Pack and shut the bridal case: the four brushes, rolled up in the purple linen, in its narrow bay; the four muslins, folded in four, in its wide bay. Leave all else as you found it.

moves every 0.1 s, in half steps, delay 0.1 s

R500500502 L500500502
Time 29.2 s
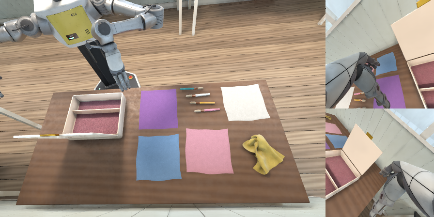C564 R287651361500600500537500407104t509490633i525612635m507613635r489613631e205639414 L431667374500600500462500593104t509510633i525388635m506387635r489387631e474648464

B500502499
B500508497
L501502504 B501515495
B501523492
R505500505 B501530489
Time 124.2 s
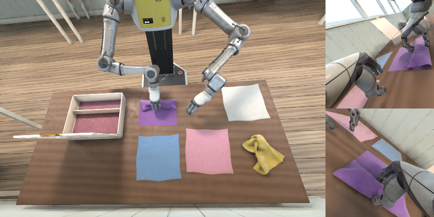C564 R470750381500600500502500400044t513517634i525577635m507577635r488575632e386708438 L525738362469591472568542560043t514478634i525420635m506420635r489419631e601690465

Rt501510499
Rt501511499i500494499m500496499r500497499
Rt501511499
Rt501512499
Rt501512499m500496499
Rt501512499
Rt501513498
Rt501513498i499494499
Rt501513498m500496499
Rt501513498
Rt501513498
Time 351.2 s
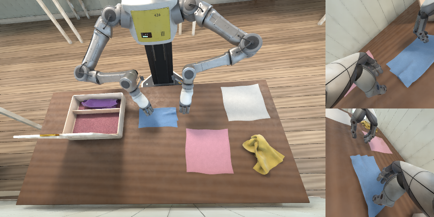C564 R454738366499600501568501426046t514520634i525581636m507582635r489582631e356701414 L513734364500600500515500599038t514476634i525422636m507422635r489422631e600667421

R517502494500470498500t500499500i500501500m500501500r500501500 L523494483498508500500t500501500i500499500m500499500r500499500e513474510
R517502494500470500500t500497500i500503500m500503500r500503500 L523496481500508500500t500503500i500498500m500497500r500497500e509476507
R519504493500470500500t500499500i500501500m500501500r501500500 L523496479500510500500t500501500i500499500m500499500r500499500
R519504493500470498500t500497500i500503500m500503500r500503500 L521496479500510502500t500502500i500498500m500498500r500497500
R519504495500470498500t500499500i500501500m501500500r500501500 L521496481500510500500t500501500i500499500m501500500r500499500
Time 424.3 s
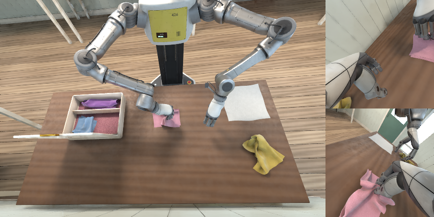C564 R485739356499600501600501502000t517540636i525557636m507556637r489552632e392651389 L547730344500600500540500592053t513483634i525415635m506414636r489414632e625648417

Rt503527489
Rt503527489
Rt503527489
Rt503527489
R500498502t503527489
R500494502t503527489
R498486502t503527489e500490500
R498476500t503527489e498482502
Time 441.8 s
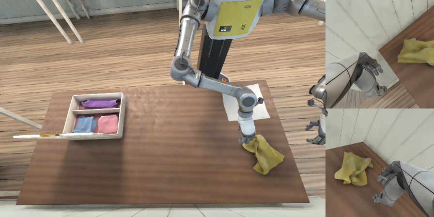C564 R588725318499600500516500401038t514524634i525578635m507578635r489579632e507668388 L672726315500600500502500600042t514478634i525420636m506420635r489420632e716644414

L457508478500470500500i500498500m500498500r500498500
L459510478500468498500e451516459
L461512478500468498500t500502500i500498500m500498500r500498500e445512458
L459510476498470498500
L461512474498470500500t500502500i500498500m500498500r500498500
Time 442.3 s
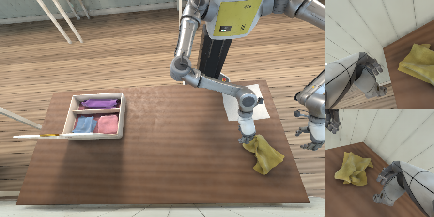C564 R588725318500600500516500401038t514524634i525578635m507578635r489579632e507668388 L660729307500600500469500595047t513481634i525418636m506418635r489417632e701650402

L461514474500470500500i500499500
L463520475500470498500t500502500i500498500m500498500
L463522473500470498500r500499500
L463524473500470500500t500502500r500499500
L465524473498470500500i500499500m500499500r500498500
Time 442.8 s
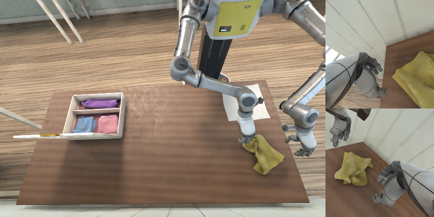C564 R588725318500600500516500401038t514524634i525578635m507578635r489579632e507668388 L651734300499600501446499584051t513483634i525416636m506415635r489415632e687656394

L467528475498470498500
L471534480500474498500
L480536487500482498500
L489532494498488500500
L496524497498494500500
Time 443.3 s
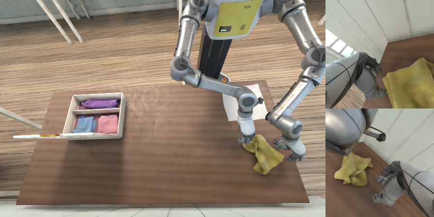C564 R588725318500600500516500401038t514524634i525578635m507578635r489579632e507668388 L643743294499600501427499568053t513483634i525415636m506415635r489414632e665667389

L498514500
hold
L500502502
hold
hold
L502506502
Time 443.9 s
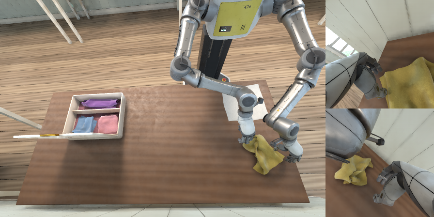C564 R588725318500600500516500401038t514524634i525578635m507578635r489579632e507668388 L643745294499600501427499568053t513483634i525415636m506415635r489414632e663668389

L502512502e490504499
L499518504
L499520504498498500500
L499520504
L500516502
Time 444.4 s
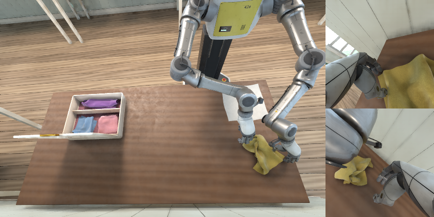C564 R588725318500600500516500401038t514524634i525578635m507578635r489579632e507668388 L643749294500600500426499567053t513483634i525415636m506415635r489414632e662671389

hold
L502502502
hold
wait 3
L500502502
L500504502
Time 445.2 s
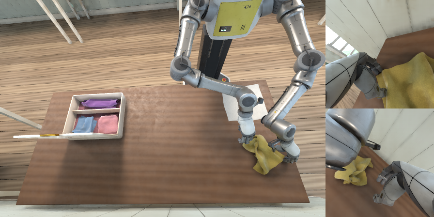C564 R588725318500600500516500401038t514524634i525578635m507578635r489579632e507668388 L643750294500600500426500567053t513483634i525415636m506415635r489414632e661672389

L499504504
L499504504
hold
L500502502
hold
hold
